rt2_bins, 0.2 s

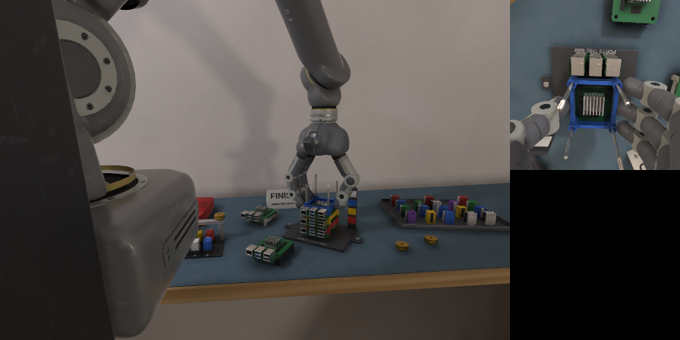R 444 -314 92, -1 2 -100, 51 86 1, 60, tips 0 -44 176, 30 41 178, 0 39 178, -30 41 178. Base. Camera -194 -197 310, 97 5 -23, 5 -100 -4

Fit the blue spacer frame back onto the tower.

0 128 128 148 128 128 128 117 128 120 128 128 138 128 128 139 128 128 137 128 128 128 128
